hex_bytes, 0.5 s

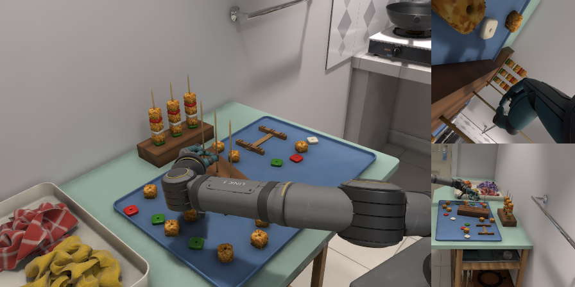R -32 475 759, 68 19 71, -73 2 69, 0, tips 15 29 90, 16 44 92, 6 37 56. Base. Camera 578, -2 51 86, 100 5 0

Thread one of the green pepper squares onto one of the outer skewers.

3C38A16C96D7CF17019DF7E47148197DC92A7FD801800840800800800
